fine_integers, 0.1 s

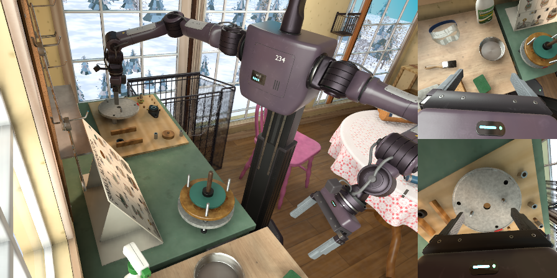R 319 -701 118, 0 0 -100, -62 -79 0, 107. L 492 392 259, 44 -36 -83, -64 -77 -1, 110. Base. Camera 1032 481 836, -64 -51 -57, -67 73 11
31857,-70126,11822,-29669,10284,39,10723,49177,39173,25925,26597,-9635,8222,11000,0,0,0

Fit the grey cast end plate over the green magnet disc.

32001,-69962,11811,-29676,10277,45,10724,49177,39187,25917,26592,-9631,8222,11000,-4,6,3
